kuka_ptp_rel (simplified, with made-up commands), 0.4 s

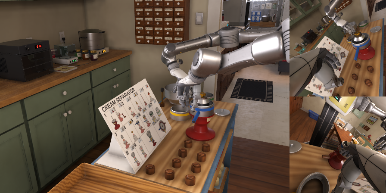R joints 84 22 -83 45 134 -95 -111, 660 -64 172, -9 5 -99, -85 52 10, 104, tips 7 -24 126, 25 126 126, 7 127 127, -11 127 122. L joints 77 97 -92 135 73 -32 23, 528 311 270, 0 1 -100, -76 64 0, 39, tips 14 -23 134, 26 -79 136, 7 -79 135, -11 -43 71. Torso joints 809. Base. Camera 267 1254 679, 41 -84 -35, -90 -43 -2

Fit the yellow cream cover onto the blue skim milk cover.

R: PTP_REL {A1 -5.00, A2 -0.11, A3 -1.72, A4 -7.84, A5 2.09, A6 9.50, A7 4.10}
L: PTP_REL {A1 -0.14, A2 0.02, A3 -0.06, A4 0.01, A5 -0.20, A6 0.14, A7 0.06}
L: GRIP(39.1)
SET_torso({t1 0.9})
